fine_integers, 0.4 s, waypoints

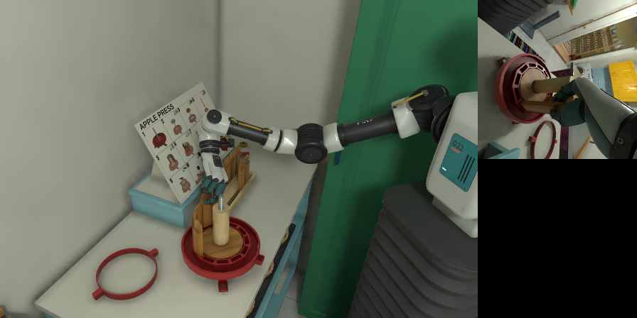R 588 -362 1023, 46 21 -86, -39 92 1, 6, tips 15 36 124, 23 58 125, 6 57 125, -9 40 62, -19 37 57. Base. Camera 756 479 1727, -25 -80 -55, -96 28 3
58797,-36175,102295,-5202,25703,1547,641,1529,3597,12416,2330,5793,12527,630,5684,12534,-942,3983,6239,-1946,3652,5727,0,0,0

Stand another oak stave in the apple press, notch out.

58750,-36111,101622,-5253,25688,1549,0,1769,5872,11470,2177,4865,12168,551,4566,11973,-959,4002,6261,-1887,3650,5754,38,-26,-3
